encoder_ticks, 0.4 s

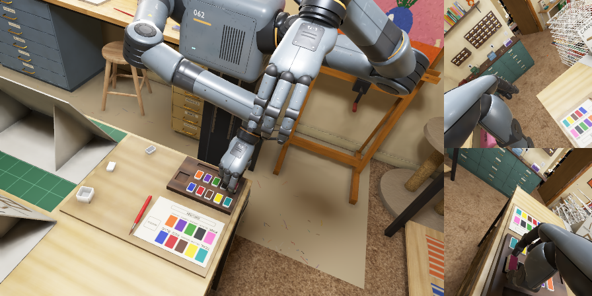R joints 89 -1 -86 80 -129 90 -69, 391 216 53, 0 0 -100, 99 -14 0, 14, tips 17 25 123, 25 66 125, 6 44 65, -13 42 58. L joints 67 84 -24 115 85 -96 46, 538 280 454, 0 0 -100, -100 0 0, 96, tips 17 13 122, 29 -106 123, 6 -107 125, -18 -107 121. Torso joints 680. Camera 949 338 742, -68 -21 -70, -42 90 14
3066,2036,1075,2963,583,3072,1262,14,17,25,123,25,66,125,6,44,65,-13,42,58,2806,3005,1775,3357,3020,953,2572,96,17,13,122,29,-106,123,6,-107,125,-18,-107,121,680

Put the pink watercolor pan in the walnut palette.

3064,2032,1074,2957,581,3072,1267,0,18,31,122,25,60,124,6,44,66,-13,42,58,2806,3006,1775,3357,3021,953,2572,96,17,13,122,29,-106,123,6,-107,125,-18,-107,121,680
